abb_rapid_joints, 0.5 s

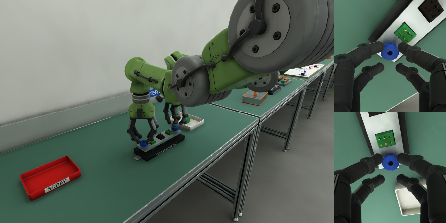R joints -14 15 10 74 138 122 164, 521 -91 85, 0 0 -100, 98 -21 0, 19, tips 18 -17 147, 18 18 147, -18 18 147, -18 -17 147. L joints -14 2 43 45 144 110 -160, 521 86 79, -1 0 -100, -75 -66 1, 19, tips 18 18 146, 18 -17 147, -18 -17 147, -18 17 146. Torso joints 843. Base. Camera 13 479 459, 64 -66 -39, -72 -70 0
T_ROB_R: MoveAbsJ [-13.8,14.7,9.5,74.4,137.6,122.3,163.7], vmax, fine, tool0;
T_ROB_R: g_MoveTo 19.0;
T_ROB_R: Set_thumb [18.4,-17.4,146.5];
T_ROB_R: Set_index [18.4,17.6,146.7];
T_ROB_R: Set_middle [-18.4,17.6,146.7];
T_ROB_R: Set_ring [-18.4,-17.3,146.6];
T_ROB_L: MoveAbsJ [-14.2,1.8,43.2,45.1,144.5,110.0,-160.1], vmax, fine, tool0;
T_ROB_L: g_MoveTo 18.8;
T_ROB_L: Set_thumb [18.4,17.9,146.2];
T_ROB_L: Set_index [18.4,-16.9,146.5];
T_ROB_L: Set_middle [-18.4,-17.0,146.5];
T_ROB_L: Set_ring [-18.4,16.9,146.5];
Set_torso [842.8];
Set_base [0.0,0.0,0.0];

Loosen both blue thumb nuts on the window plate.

T_ROB_R: MoveAbsJ [-13.6,15.7,7.0,71.9,141.6,115.4,163.5], vmax, fine, tool0;
T_ROB_R: g_MoveTo 5.5;
T_ROB_R: Set_thumb [18.4,-11.2,146.5];
T_ROB_R: Set_index [18.4,11.5,146.8];
T_ROB_R: Set_middle [-18.4,11.5,146.8];
T_ROB_R: Set_ring [-18.4,-11.3,146.6];
T_ROB_L: MoveAbsJ [-14.3,3.3,40.0,43.8,146.6,105.6,-160.3], vmax, fine, tool0;
T_ROB_L: g_MoveTo 6.1;
T_ROB_L: Set_thumb [18.4,11.4,146.5];
T_ROB_L: Set_index [18.4,-9.7,146.6];
T_ROB_L: Set_middle [-18.4,-9.7,146.6];
T_ROB_L: Set_ring [-18.4,9.7,146.6];
